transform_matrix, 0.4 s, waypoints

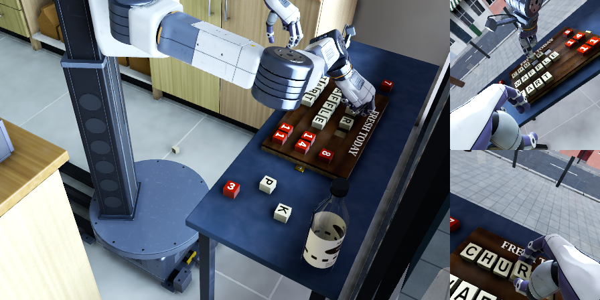R 617 -104 822, 6 31 -95, 86 -50 -10, 26, tips 15 26 124, 24 67 125, 7 67 125, -10 43 56, -22 42 51. L 423 104 890, -1 0 -100, -86 50 0, 42, tips 14 -18 124, 23 -75 125, 7 -75 125, -10 -40 66, -21 -39 60. Base. Camera 257 -1086 1588, 1 72 -69, 100 1 3
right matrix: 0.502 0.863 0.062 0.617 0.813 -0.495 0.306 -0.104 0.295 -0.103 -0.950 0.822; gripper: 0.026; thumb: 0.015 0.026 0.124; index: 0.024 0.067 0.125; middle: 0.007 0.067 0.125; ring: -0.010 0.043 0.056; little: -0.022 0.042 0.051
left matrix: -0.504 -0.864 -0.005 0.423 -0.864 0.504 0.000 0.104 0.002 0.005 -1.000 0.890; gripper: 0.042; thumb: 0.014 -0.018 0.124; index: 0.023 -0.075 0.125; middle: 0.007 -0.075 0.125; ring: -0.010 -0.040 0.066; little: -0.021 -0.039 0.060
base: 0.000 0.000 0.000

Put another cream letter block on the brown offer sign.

right matrix: 0.505 0.861 0.052 0.616 0.817 -0.497 0.293 -0.103 0.278 -0.105 -0.955 0.811; gripper: 0.011; thumb: 0.016 0.040 0.120; index: 0.023 0.060 0.124; middle: 0.006 0.061 0.123; little: -0.021 0.041 0.051
left matrix: -0.504 -0.864 -0.005 0.423 -0.864 0.504 0.000 0.104 0.003 0.005 -1.000 0.890; index: 0.023 -0.076 0.125
